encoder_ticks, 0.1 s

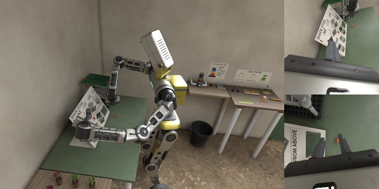R joints 99 21 -124 103 88 -86 -10, 393 -173 118, -2 -47 -88, -100 1 2, 38. L joints 74 47 -45 51 125 -98 -107, 548 284 361, 7 -90 -43, -86 17 -49, 0. Torso joints 464. Base. Camera 399 1107 1073, -16 -82 -55, -99 15 6
3175,2288,641,3222,3051,1065,1940,38,2889,2583,1541,2634,3470,933,834,0,464,0,0,2048

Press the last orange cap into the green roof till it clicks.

3125,2233,601,3194,3031,1096,2013,38,2896,2581,1541,2632,3470,930,840,0,459,0,0,2048
